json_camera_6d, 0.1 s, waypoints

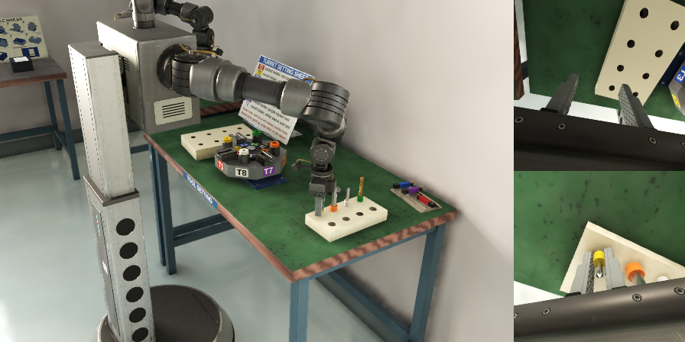R 195 123 1621, 1 89 45, 33 -43 84, 16. L -217 -357 2185, 0 90 44, 52 38 -77, 58. Base. Camera 889, 0 -89 -45
{"right": {"position": [0.195, 0.123, 1.621], "rotation": [-0.945, -0.143, 0.296, 0.328, -0.425, 0.844], "gripper": 0.016}, "left": {"position": [-0.217, -0.357, 2.185], "rotation": [0.857, -0.231, 0.461, 0.515, 0.380, -0.768], "gripper": 0.058}, "base": [0.000, 0.000, 0.000]}

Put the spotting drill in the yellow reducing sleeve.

{"right": {"position": [0.195, 0.096, 1.608], "rotation": [-0.945, -0.146, 0.293, 0.328, -0.423, 0.845], "gripper": 0.000}, "left": {"position": [-0.217, -0.357, 2.184], "rotation": [0.857, -0.235, 0.459, 0.516, 0.379, -0.769], "gripper": 0.058}, "base": [0.000, 0.000, 0.000]}
